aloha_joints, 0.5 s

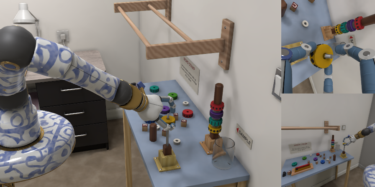R joints 66 47 68 128 18 -3 -16, 559 60 203, 60 49 -63, 79 -49 37, 45, tips 0 -34 147, 20 12 144, -29 17 146. Torso joints 533. Base. Camera 492 -912 799, -2 89 -46, 100 2 -1
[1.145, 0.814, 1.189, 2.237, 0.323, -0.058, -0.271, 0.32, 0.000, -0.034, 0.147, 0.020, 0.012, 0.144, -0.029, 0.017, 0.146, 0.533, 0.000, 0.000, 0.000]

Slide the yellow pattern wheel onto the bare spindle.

[0.649, 0.495, 0.691, 2.080, 0.450, 0.238, -0.116, 0.21, 0.000, -0.026, 0.145, 0.020, 0.011, 0.144, -0.023, 0.007, 0.144, 0.532, 0.000, 0.000, 0.000]
